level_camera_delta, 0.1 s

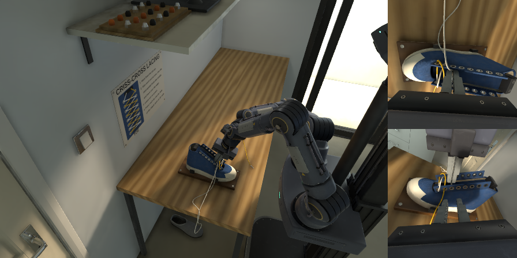R 149 928 930, -57 41 -71, -77 -56 30, 18. L 116 924 846, -33 93 13, -87 -36 33, 3. Base. Camera 1047, 0 65 76, 100 0 0

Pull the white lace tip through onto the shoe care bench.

R493502487501499501495 L500500501500500500501 B500500500
